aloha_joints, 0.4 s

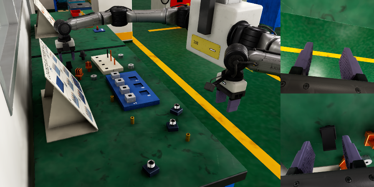R joints 89 40 -93 47 92 -87 103, 673 -447 84, 0 0 -100, -99 12 0, 54. L joints 104 89 -96 136 96 -95 39, 322 391 149, 0 0 -100, -14 -99 0, 52. Torso joints 266. Base. Camera 951 906 630, -42 -76 -51, -88 48 0
[1.808, 1.548, -1.675, 2.369, 1.667, -1.659, 0.682, 0.55, 1.546, 0.701, -1.618, 0.813, 1.602, -1.512, 1.800, 0.57, 0.266, 0.000, 0.000, 0.000]

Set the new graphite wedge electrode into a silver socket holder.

[1.806, 1.547, -1.678, 2.370, 1.664, -1.655, 0.683, 0.55, 1.473, 0.693, -1.616, 0.797, 1.594, -1.440, 1.793, 0.57, 0.268, 0.000, 0.000, 0.000]
